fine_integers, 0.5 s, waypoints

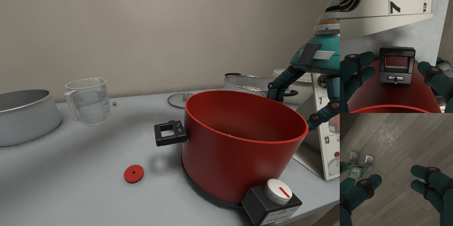R 441 -374 301, -1 0 -100, 31 -95 0, 40, tips 0 -29 146, 12 28 147, -12 28 147. L 535 59 134, -4 2 -100, -55 -83 0, 59, tips 0 39 146, 12 -38 147, -12 -38 147. Base. Head 46 29. Camera 171 65 272, 61 63 -48, 72 -70 0
44116,-37399,30079,31008,4890,-125,3999,0,-2929,14552,1152,2786,14688,-1152,2773,14657,53483,5920,13439,-29970,9013,783,5931,0,3867,14586,1151,-3768,14693,-1152,-3780,14688,0,0,0,7987,5047

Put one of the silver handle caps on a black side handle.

44097,-37403,30118,31007,4889,-114,3996,0,-2897,14545,1152,2796,14682,-1151,2807,14664,52561,9832,20709,-30519,7236,739,2979,0,2347,14502,1152,-2516,14610,-1152,-2528,14606,-2,6,1,7970,5047
